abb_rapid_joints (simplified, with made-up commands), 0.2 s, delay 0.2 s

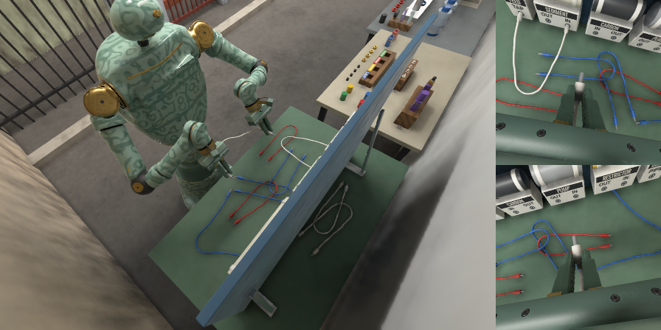R joints 44 22 -52 122 70 -136 110, 463 -95 1051, 57 1 -82, 1 -100 -1, 12. L joints 43 38 -49 127 70 -124 102, 463 178 1044, 57 2 -82, 1 -100 -1, 12. Torso joints 418. Base. Camera 846 -356 1859, -36 36 -86, 77 63 -6
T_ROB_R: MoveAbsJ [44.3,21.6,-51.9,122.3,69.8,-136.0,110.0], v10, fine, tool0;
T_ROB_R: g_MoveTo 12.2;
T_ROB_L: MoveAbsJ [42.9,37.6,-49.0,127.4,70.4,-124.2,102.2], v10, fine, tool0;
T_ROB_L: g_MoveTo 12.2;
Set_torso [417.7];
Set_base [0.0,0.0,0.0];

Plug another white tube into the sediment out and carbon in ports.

T_ROB_R: MoveAbsJ [44.3,21.5,-51.9,122.2,69.9,-136.0,109.9], v150, fine, tool0;
T_ROB_R: g_MoveTo 0.0;
T_ROB_L: MoveAbsJ [42.9,37.6,-48.9,127.3,70.4,-124.1,102.1], v150, fine, tool0;
T_ROB_L: g_MoveTo 0.0;
Set_base [14.4,18.2,0.0];
